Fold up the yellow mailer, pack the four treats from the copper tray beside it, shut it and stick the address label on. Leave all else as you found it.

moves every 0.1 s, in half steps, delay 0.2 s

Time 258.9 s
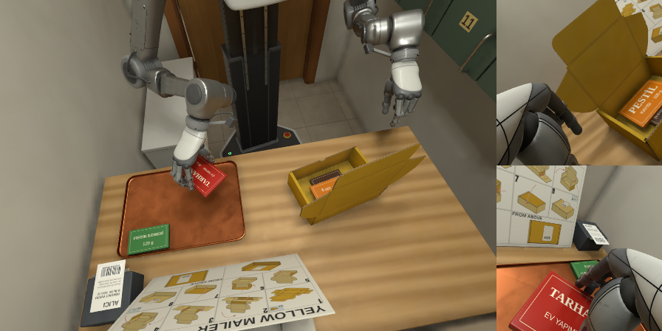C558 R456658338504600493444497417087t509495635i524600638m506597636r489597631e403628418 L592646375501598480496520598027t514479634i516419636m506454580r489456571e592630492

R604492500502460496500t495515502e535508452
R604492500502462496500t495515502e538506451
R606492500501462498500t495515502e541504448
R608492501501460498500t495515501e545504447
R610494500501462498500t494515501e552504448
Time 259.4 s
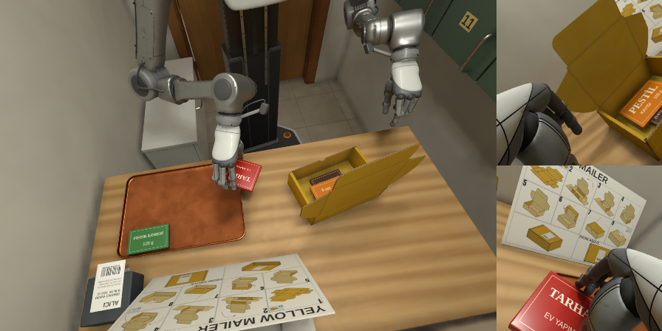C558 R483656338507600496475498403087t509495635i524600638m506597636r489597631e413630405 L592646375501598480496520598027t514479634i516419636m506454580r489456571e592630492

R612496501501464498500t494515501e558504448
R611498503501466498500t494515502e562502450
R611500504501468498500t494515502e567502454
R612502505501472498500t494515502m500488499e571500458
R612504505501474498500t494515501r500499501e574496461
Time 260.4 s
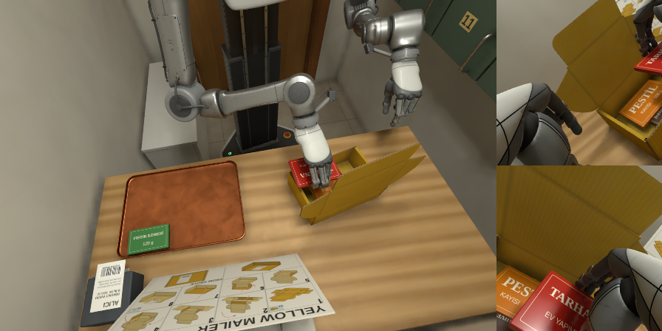C558 R541658339507600502530500405087t510496634i524600638m506597636r489597632e448629383 L592646375501598480496520598027t514479634i516419636m506454580r489456571e592630492

R536518502t493515501
R507502503499498497500t493515501
R497498501t493515501
Rt492515501m500487498
R501514498t492515501i500499500r500497500
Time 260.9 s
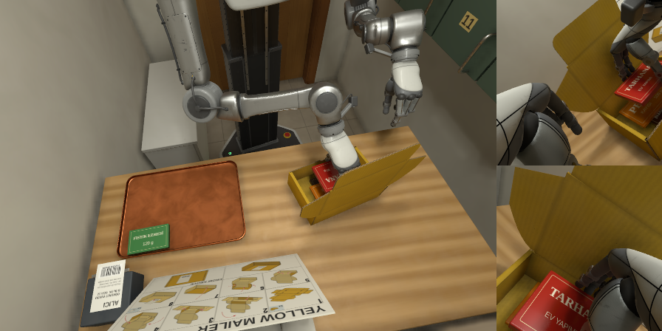C558 R553664339508600502536499407087t510496634i524600638m507597636r489597632e455629382 L592646375501598480496520598027t514479634i516419636m506454580r489456571e592630492

R508544497t492515501
R507566499t492515501
R502574501t492516501e502504512
R497564501t493516501
R496546500t493516501
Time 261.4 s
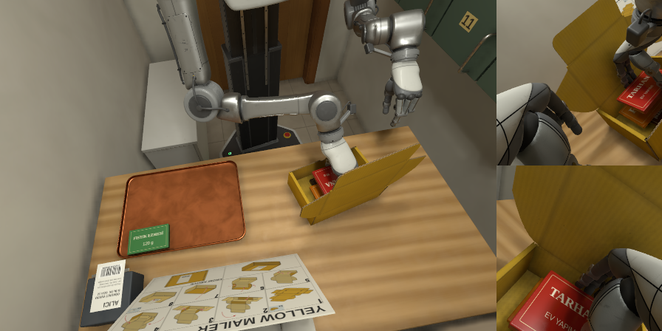C558 R555674338508600502537499407087t509495634i524599638m507596636r489596631e456629384 L592646375501598480496520598027t514479634i516419636m506454580r489456571e592630492

R497526503t493516501i500499500
R499514502t493517501r500497500
R497510501t493517501
Rt493518501
Rt493518501m500488500
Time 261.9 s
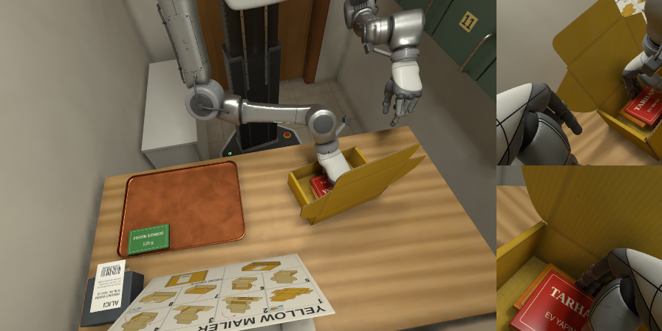C558 R555682338508600501536498407087t509494634i524599638m507595635r489596631e456630386 L592646375501598480496520598027t514479634i516419636m506454580r489456571e592630492

Rt493518501
Rt493518501
R497498501500500500500t493518501
Rt493518501
Rt493518501i500499500
Rt493518501
Rt493518502
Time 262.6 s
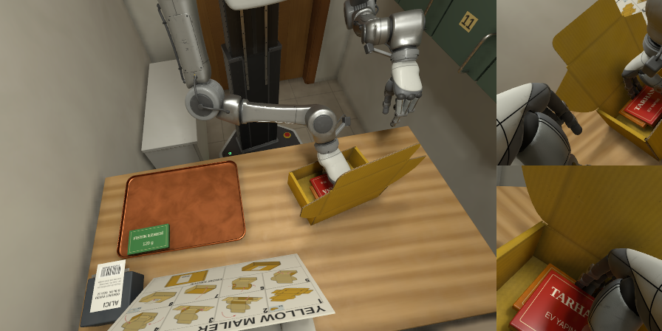C558 R555682338508600501537498407086t509495633i524599638m507596636r489596631e456630386 L592646375501598480496520598027t514479634i516419636m506454580r489456571e592630492

R497498501t493518501r500497500
Rt493518501
Rt493518501
Rt493518501
R497498501t493518502
Rt492518502
Rt492518501
Rt492518501
Rt493516501m500488499
R497502501t497507501m500495500r500499500
R497508501502500501500t500499500i500501500m500500501r500501500
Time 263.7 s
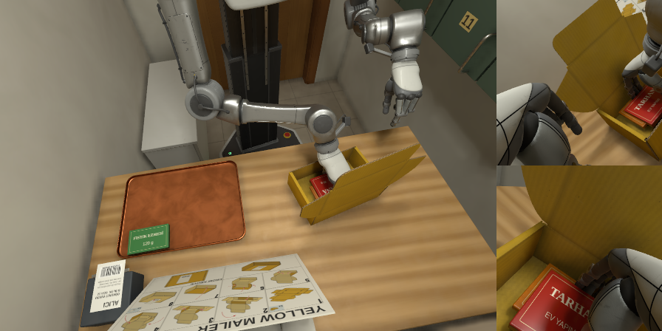C558 R555682338508600501537498407086t509495634i524598638m507596636r489596631e456630386 L592646375501598480496520598027t514479634i516419636m506454580r489456571e592630492

Rm500501500
R497508501i500501500m500501500r500501500
Rt500500501i500501500m500501500r500501500
R498500504t500499500i500501500m500501500r500501500
Ri500501500r500501500
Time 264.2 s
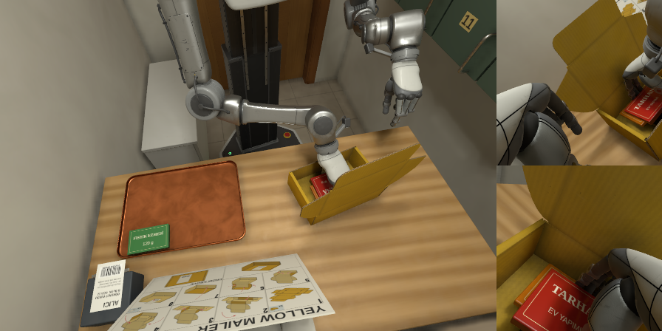C558 R555683338508600502537499407091t509492633i524600638m507598636r489598631e456630386 L592646375501598480496520598027t514479634i516419636m506454580r489456571e592630492

Rr500501500
R497498501
R498494499t500501500
R498480499t500502500
R497460501
